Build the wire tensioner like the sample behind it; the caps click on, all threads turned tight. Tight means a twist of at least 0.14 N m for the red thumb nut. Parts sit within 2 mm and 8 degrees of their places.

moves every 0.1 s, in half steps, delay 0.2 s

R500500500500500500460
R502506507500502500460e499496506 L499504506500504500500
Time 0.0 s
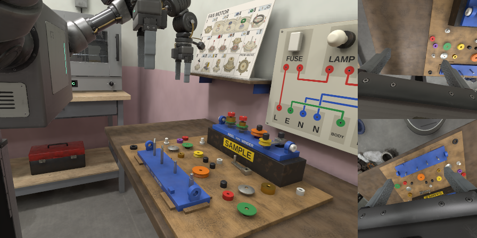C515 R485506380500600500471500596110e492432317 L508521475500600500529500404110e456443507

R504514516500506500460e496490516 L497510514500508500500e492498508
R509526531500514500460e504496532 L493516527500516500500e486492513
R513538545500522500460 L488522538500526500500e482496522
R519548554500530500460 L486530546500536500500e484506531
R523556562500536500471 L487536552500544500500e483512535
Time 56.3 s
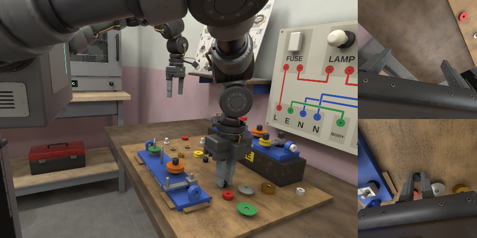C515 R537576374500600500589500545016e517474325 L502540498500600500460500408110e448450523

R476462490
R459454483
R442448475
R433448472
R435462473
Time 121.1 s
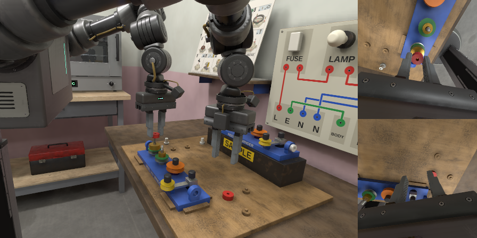C515 R536560376500600500576500435042e515468322 L489557407500600500418500443025e476459461

hold
hold
L500502500
L498504501
L498508501500502500500
L498510500
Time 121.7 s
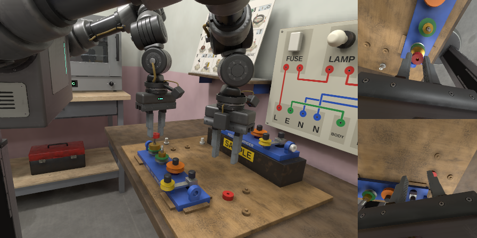C515 R536560376500600500576500435042e515468322 L489557407500600500418500443025e476459461

L500510500
L500512500
L500510500
L500506500
hold
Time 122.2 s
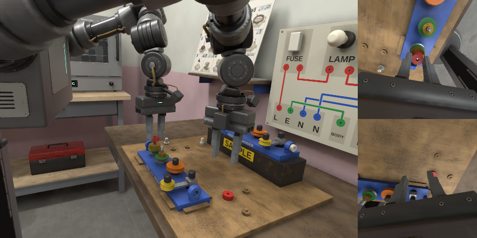C515 R536560376500600500576500435042e515468322 L489560407500600500417500444025e477461461

hold
L500502500500544498500
L500502500500588498500
L502502500500610500500e489476487
L502502500500616500500
L502502500500618498500
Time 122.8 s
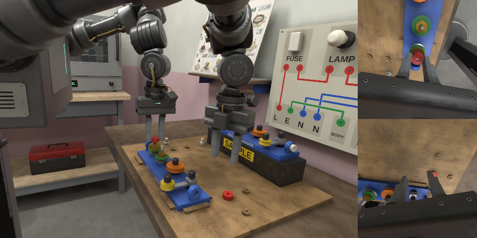C515 R536559376500600500576500435042e515468322 L489560407500600500404500473025e476460460

L502502500500618498500e488474482
L502502500500616500500
L502502500500616500500e497494495
L502502500500618498500
L502502500500618500500e501502502
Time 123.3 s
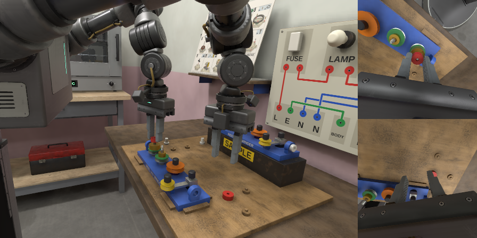C515 R536559376500600500576500435042e515468322 L489560407500600500431500572025e473454456

L500502500500616500500
L500502500498618500500e503504505
L500502500498618500500
L500502500500616500500e503506503
L500502500500618500500
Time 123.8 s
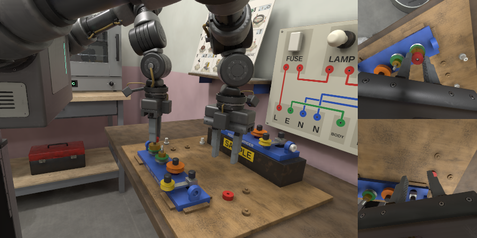C515 R536559376500600500576500435042e515468322 L489560407500600500534500594025e473453456

L500502500498618500500e503506505
L500502500500618500500
L500504500500616502500e503506505
L500504500500618500500
L500504500500618500500e502504500
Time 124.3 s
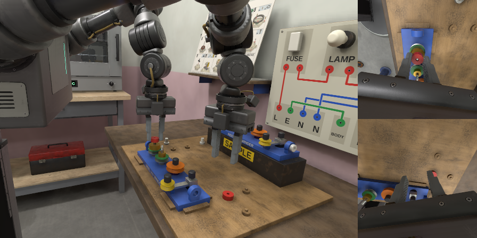C515 R536559376500600500576500435042e515468322 L489560407500600500599500513025e473453455

L500504500500618500500
L500504500500616500500e502504500
L500504500502614500500
L500504502500602500500
L500504502500562500500
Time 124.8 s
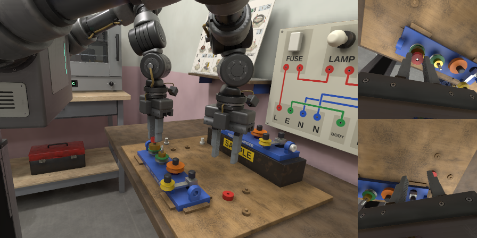C515 R536559376500600500576500435042e515468322 L489560407500600500556500417025e473453455

L500504502502522500500
hold
hold
L500500500500500500500
hold
